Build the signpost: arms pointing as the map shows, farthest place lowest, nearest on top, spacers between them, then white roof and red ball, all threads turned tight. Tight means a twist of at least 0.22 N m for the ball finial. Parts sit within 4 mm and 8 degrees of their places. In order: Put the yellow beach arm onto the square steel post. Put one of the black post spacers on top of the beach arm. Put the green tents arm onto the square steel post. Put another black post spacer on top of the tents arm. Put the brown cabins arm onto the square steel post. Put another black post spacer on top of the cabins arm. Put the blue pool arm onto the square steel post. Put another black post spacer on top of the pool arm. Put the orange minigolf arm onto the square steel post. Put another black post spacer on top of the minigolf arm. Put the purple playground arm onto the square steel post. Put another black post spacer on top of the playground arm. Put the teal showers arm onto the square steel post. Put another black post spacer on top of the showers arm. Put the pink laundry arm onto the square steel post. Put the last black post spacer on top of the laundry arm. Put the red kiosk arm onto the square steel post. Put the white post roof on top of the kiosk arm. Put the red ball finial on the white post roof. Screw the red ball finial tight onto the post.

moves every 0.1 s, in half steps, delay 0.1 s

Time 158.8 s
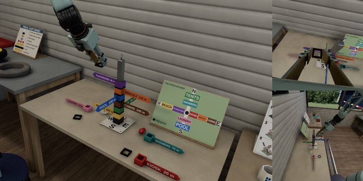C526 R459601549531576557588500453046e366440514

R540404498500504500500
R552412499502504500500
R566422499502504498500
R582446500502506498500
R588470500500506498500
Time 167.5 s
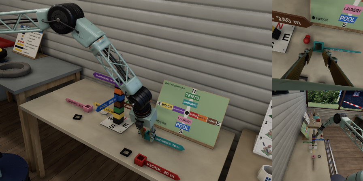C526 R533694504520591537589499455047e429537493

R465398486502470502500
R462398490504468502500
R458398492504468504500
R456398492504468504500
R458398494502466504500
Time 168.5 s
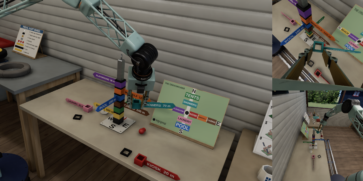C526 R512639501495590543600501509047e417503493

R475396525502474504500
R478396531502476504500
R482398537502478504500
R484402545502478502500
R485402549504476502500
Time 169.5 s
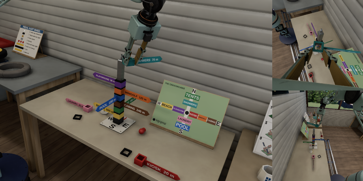C526 R502588525476590535584502554047e409483513

R478446569502462500500
R479462565502464500500
R481478559502466500500
R484496547502470500500
R488510535502476500500
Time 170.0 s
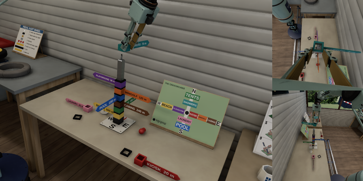C526 R497578542467591525562501579047e408480527

R493520518502484500500
R498520508504492502500
R500512502
hold
hold
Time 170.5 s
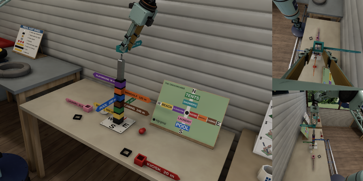C526 R495582546463590523553500585047e410483529

R500496500500500498500
hold
R498498500
hold
R500500500
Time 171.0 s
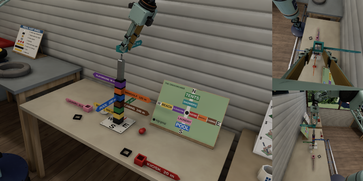C526 R495582546464591523553500585047e409482529

R500510500
R500524500
R500540498
R500548498
R500544500
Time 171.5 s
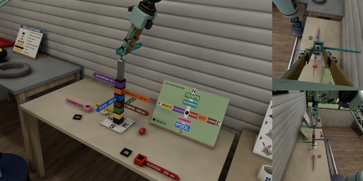C526 R495589546464590523553500585047e411484529

R500534500
R498532500
R500540500
R500556500
R500572500
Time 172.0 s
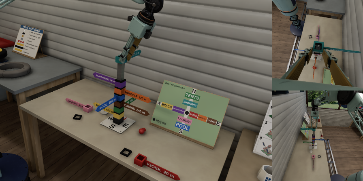C526 R495600546464591523553500585047e413488529

R500580500
R500578500
R500568498
R500550498
R500532500
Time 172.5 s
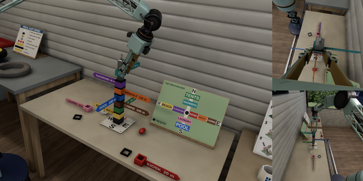C526 R495620546464590523553500585047e418496529

R500518500
R500506500
R500502500
hold
hold
R500502500500500500518
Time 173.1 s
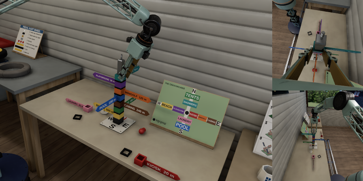C526 R495624546464590523553500585047e419497529

hold
hold
hold
hold
hold
R504496496
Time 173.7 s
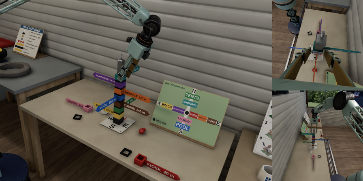C526 R495624546464590523553500585065e419497529

R511486489
R522486469
R531494441500498498500
R536516422500498498500
R533536410498498498500
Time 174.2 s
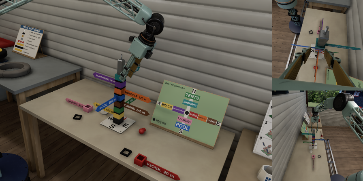C526 R500622537465591522552500585065e422503523

R529554407498498498500
R523564409498496498500
R518572415498496496500
R514578421496496496500
R510582424496496496500
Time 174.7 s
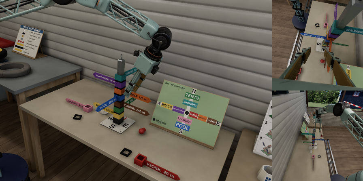C526 R507638513465591521550499587065e428520510

R508588430
R503592432498496496500
R503592432
R503592434
R503594436496498498500
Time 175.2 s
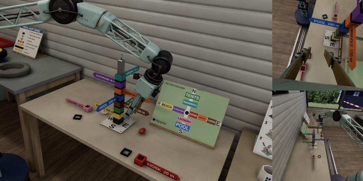C526 R509661494466592520548499588065e431540499

R501596442
R499598448496498496500
R498594458498498496500
R497584472
R495566486
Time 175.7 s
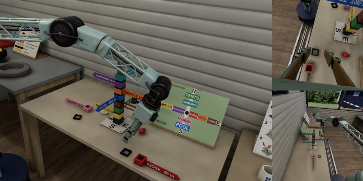C526 R508686480466592519546499589065e433561491

R496542496
R498522500
R500510500
hold
hold
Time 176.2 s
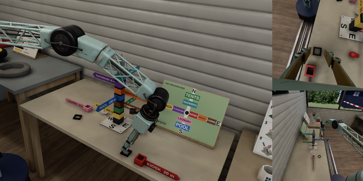C526 R508694479467593518546500589065e433564491

hold
R498510502
R496522504
R494536504
R494540504
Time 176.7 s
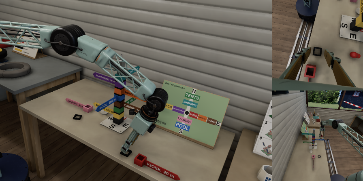C526 R507697480467593518546500589065e433566491

R494534504
R496522504
hold
R500502500
hold
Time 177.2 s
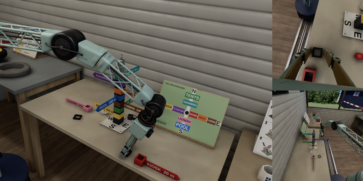C526 R506704480467593518546500589066e433569491

R500500500500498500468
hold
hold
hold
hold
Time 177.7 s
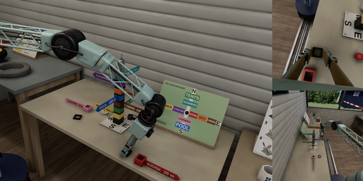C526 R506704480467593517546500589047e433569491

hold
hold
hold
R502484500
R502464502
R502434508
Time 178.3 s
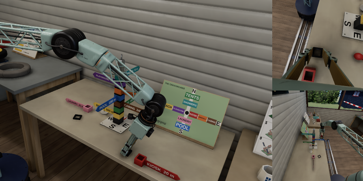C526 R506700481467593517546500589046e433566492

R499412516500502500500
R497394524
R494392530
R492392534
R492390536502502504500
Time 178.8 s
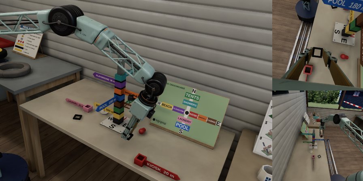C526 R505674487468593517546499589046e431539496

R492392538
R490394540
R488394539
R490392538500502502500
R492392538
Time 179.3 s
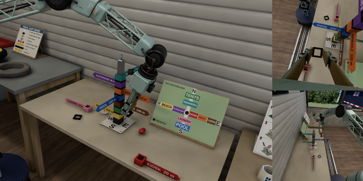C526 R503645498469593518548499588046e424515503

R490392538502502504500
R490394540
R490396540
R490394540502502502500
R490396542
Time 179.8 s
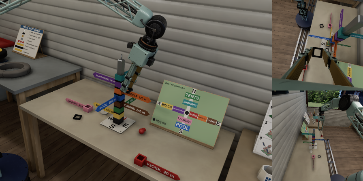C526 R500616508469593518549500587046e417496510

R490398546502502504500
R490400548502502504500
R487402551
R485406559502502502500
R482416571
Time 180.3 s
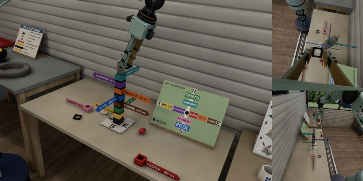C526 R497589522469593519551499586046e409482518

R480428579502502504500
R477448591502502504500
R477470595502504504500
R480500583
R483524561
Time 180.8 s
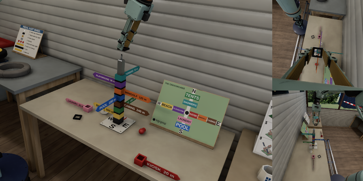C526 R491577545468593519552501585046e403473530

R492534534
R497528514502502500500
R500514502
hold
R500500498
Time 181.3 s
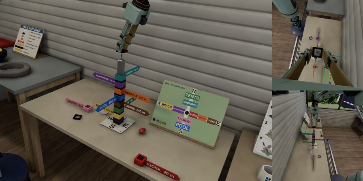C526 R490583550468592520553500585046e403473532

hold
R500502500
R500512500
R500526500
R500542500
R502552500
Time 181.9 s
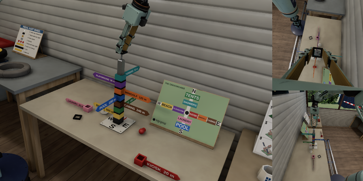C526 R489587550468592520553500585046e404474532

R502548500
R500538500
R498534500
R500540500
R500558500
